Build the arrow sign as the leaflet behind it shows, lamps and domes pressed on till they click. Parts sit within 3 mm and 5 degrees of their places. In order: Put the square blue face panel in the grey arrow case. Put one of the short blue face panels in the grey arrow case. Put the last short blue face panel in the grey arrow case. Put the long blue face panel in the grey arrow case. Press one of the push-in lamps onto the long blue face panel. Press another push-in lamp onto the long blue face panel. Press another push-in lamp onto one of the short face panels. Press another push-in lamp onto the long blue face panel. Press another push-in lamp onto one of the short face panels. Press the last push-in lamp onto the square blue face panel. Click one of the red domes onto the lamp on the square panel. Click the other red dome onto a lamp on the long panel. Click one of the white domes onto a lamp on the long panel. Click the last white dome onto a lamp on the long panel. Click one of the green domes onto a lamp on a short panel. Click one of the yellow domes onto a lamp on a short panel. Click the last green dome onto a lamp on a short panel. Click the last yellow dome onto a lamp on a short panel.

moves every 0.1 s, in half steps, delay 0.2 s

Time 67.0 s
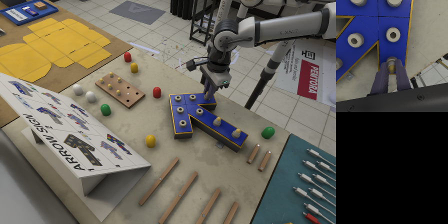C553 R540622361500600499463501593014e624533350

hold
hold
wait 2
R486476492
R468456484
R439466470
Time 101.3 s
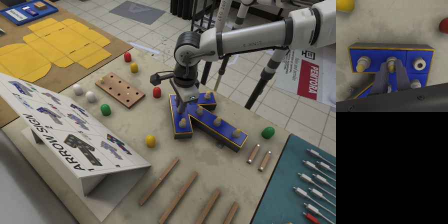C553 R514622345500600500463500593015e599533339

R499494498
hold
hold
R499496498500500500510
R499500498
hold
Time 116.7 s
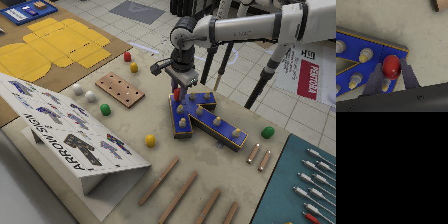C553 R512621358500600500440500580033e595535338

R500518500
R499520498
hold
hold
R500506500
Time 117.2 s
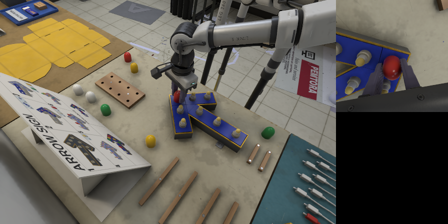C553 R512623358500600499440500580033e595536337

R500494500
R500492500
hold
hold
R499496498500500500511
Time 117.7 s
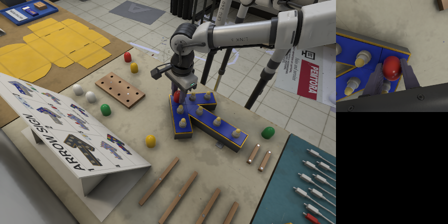C553 R512623358500600500440500580033e595536338

R500498500
R500500500
hold
hold
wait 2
R500468500
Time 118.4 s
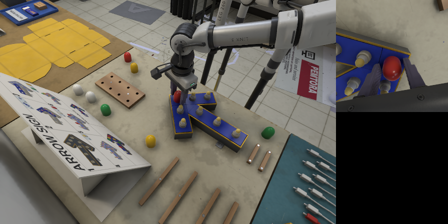C553 R512623358500600500440500580044e595536338

R496436501
R486422518
R471426537500500500503
R453446555
R441470570
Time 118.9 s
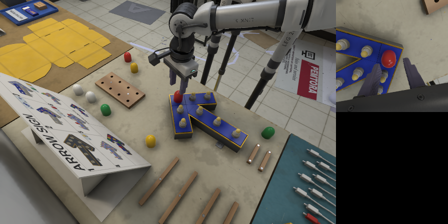C553 R509608362499600500440500580044e594527339

R437488576
R436498578
R436502578
R434500579500500500500
R434500579
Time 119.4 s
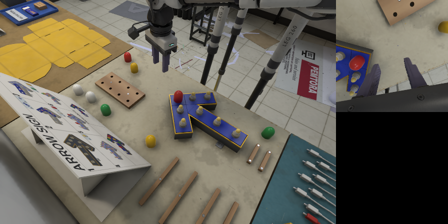C553 R490604385500600500440500580047e568524340

R436500578500500500500
R435500577
R435500577
R434502579
R434504579
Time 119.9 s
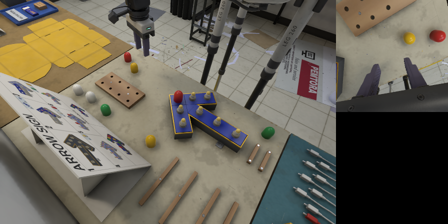C553 R474604405500600500440500580047e540525348

R437514576
R441530570
R453554557
R468574540
R485570521
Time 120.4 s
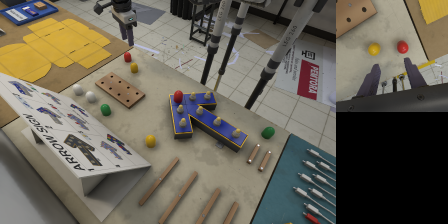C553 R457613425501600500440500580047e518530361

R494552507
R498528501
hold
hold
hold
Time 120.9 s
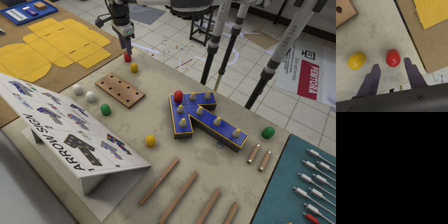C553 R455623427500600500440500580047e513537363

R501516502
R501532504
R501540502
R498538501
R500530500
R500520500
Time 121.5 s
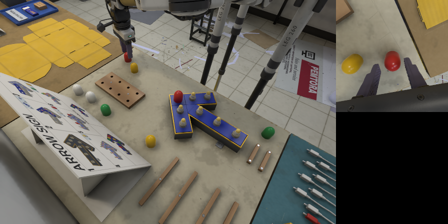C553 R455629427500600500440500580047e511541364

hold
R500502500
R500500500500500500475
hold
hold
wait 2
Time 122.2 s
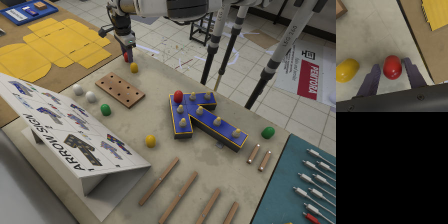C553 R455633427500600500440500580047e511542364

hold
hold
hold
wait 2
R502464499
R503428497e517468489
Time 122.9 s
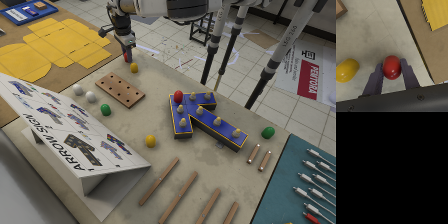C553 R455633427500600500440500580033e511542364

R512406487
R526404473
R544420453
R561444436
R572472425
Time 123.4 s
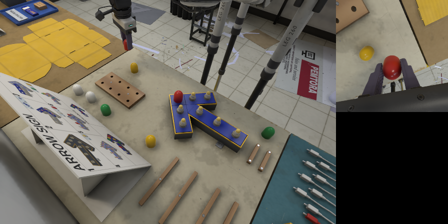C553 R461611421499600500440500580033e521530358

R574490420
R576498419
R578502418e605500455
R578502418e610528453
R576500419e615532460
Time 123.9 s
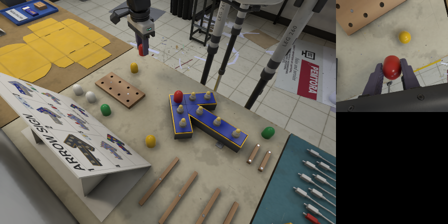C553 R481607400499600500440500580033e548526344

R576500419e618516474
R576500419
R576500419
R576500419
R576500419
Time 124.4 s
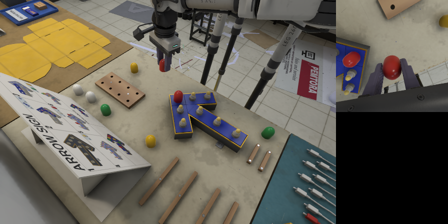C553 R505607375500600500440500580033e581530337

R576500419
R576500419
R576500419500500500500
R576500419e594514537
R576502419
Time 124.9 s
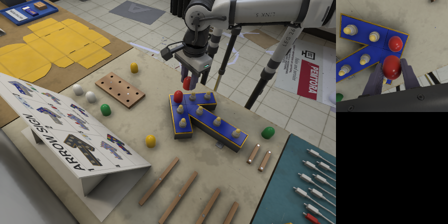C553 R524607355500600500440500580033e612531344

R574506420
R571514423
R553526443
R530532467
R512522487
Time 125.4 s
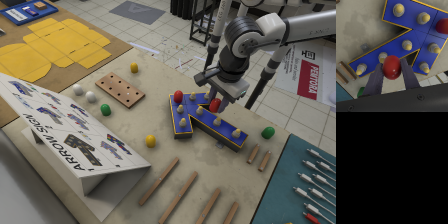C553 R543610335500600500440500580033e630535353

hold
R500500500
hold
R500502500
R500512500
R502524499
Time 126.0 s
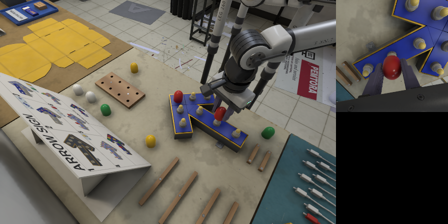C553 R545613333500600500440500580033e631537353

R502528499
R502528499
R500526500
R498522501
R498520501
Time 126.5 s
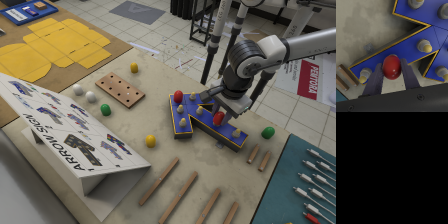C553 R545621333500600500440500580033e630540352

R500520500
R500518500
R500520500
R500520500
hold
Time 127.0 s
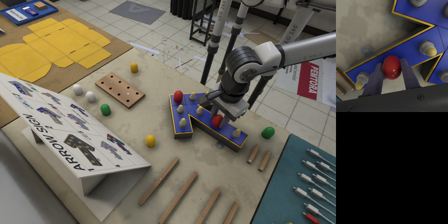C553 R545623333500600499440501580033e630542352

R499506498
R499496498
R499494498
hold
hold
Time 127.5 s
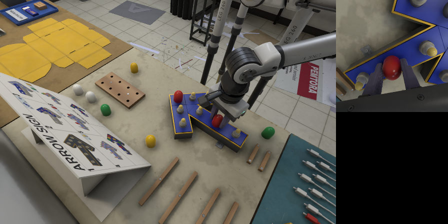C553 R545623333500600500440501580033e630541352

R499496498500500500510
R499498498
R499500498
hold
hold
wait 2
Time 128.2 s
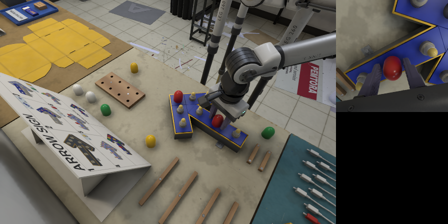C553 R545623333500600500440501580043e630541352

hold
R498464501
R494430502
R471418509
R443424518500500500503
R417450524
R404478529e415496453
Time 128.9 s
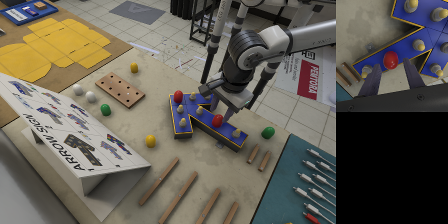C553 R541609334500600499440500580043e626533351

R396494531
R395498532
R393500533
R393500533
R395500532
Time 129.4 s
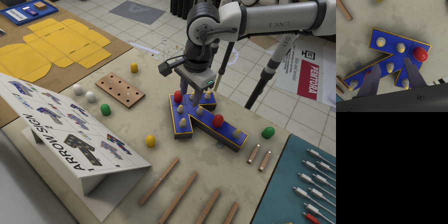C553 R510604343500600500440500580046e599532339

R395500532
R395502532
R395502532
R395500532
R395500532
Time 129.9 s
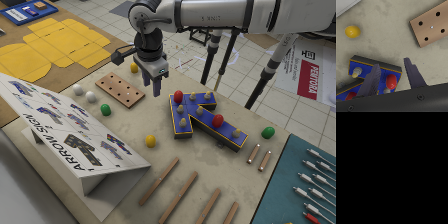C553 R484604351500600500440500580046e569533337

R392500531
R392500531
R394500530
R394500530
R392500531498500501500
